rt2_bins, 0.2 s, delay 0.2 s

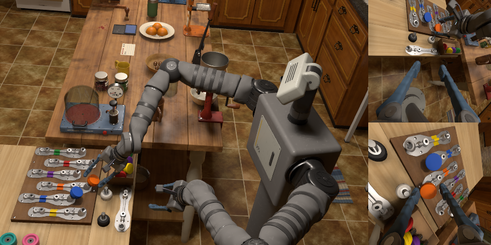R 697 -204 26, 56 -12 -82, 73 -39 56, 56. L 484 10 122, 40 -59 -70, -45 -80 40, 53. Camera 711 994 1346, -22 -73 -65, -97 21 9

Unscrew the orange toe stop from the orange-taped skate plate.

0 128 128 128 181 128 53 141 128 128 128 128 128 128 145
